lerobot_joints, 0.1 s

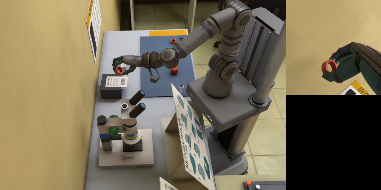R joints -1 -9 0 122 82 -37 -72, 519 -104 385, 49 -39 -78, 64 -44 63, 28, tips 13 18 104, 18 59 105, 3 59 105. Torso joints 574. Base. Camera 792 702 1225, -27 -59 -76, -89 45 -3
{"j1.pos": -0.9, "j2.pos": -8.9, "j3.pos": 0.2, "j4.pos": 122.5, "j5.pos": 82.3, "j6.pos": -36.8, "j7.pos": -71.6, "grip.pos": 35, "thumb_x.pos": 12.8, "thumb_y.pos": 18.0, "thumb_z.pos": 104.4, "index_x.pos": 18.2, "index_y.pos": 58.7, "index_z.pos": 105.2, "middle_x.pos": 2.9, "middle_y.pos": 59.4, "middle_z.pos": 105.2, "t1.pos": 574.3, "forward.pos": 0.0, "left.pos": 0.0, "turn_left.pos": 0.0}

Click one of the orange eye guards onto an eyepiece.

{"j1.pos": -5.4, "j2.pos": -13.6, "j3.pos": 4.9, "j4.pos": 122.1, "j5.pos": 91.9, "j6.pos": -40.9, "j7.pos": -79.1, "grip.pos": 17, "thumb_x.pos": 13.8, "thumb_y.pos": 34.7, "thumb_z.pos": 100.6, "index_x.pos": 17.2, "index_y.pos": 47.7, "index_z.pos": 102.4, "middle_x.pos": 3.2, "middle_y.pos": 52.8, "middle_z.pos": 103.3, "t1.pos": 574.3, "forward.pos": 0.0, "left.pos": 0.1, "turn_left.pos": 0.0}
